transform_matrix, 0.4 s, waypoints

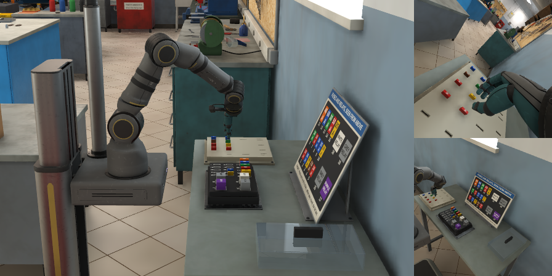R 395 256 58, -1 2 -100, 0 100 2, 16, tips 12 25 105, 20 53 105, 5 54 105. Base. Camera 313 -1685 681, 0 95 -31, 100 0 1
matrix: -1.000 -0.005 -0.007 0.395 -0.005 1.000 0.020 0.256 0.007 0.020 -1.000 0.058; gripper: 0.016; thumb: 0.012 0.025 0.105; index: 0.020 0.053 0.105; middle: 0.005 0.054 0.105
base: 0.000 0.000 0.000

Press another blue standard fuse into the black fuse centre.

matrix: -1.000 0.005 -0.001 0.397 0.005 1.000 0.005 0.355 0.001 0.005 -1.000 0.044; thumb: 0.012 0.025 0.104; middle: 0.005 0.053 0.105
